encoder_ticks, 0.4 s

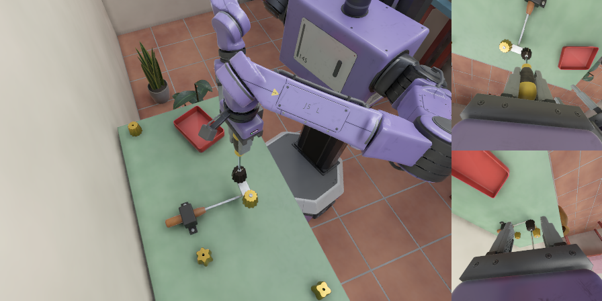R joints 140 42 60 126 -46 -61 31, 408 -44 206, 22 36 -91, -85 52 0, 56. L joints 118 31 83 90 -25 -120 -84, 495 96 259, 0 -1 -100, -7 -100 1, 28. Torso joints 675. Base. Camera 713 376 823, -27 -43 -86, -81 58 -3
3646,2523,2728,3487,1519,1360,2399,56,3389,2399,2995,3075,1763,687,1093,28,675,0,0,2048

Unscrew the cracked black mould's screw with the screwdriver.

3644,2523,2727,3486,1518,1360,2398,56,3513,2374,2836,3083,1795,816,1601,0,676,0,0,2048
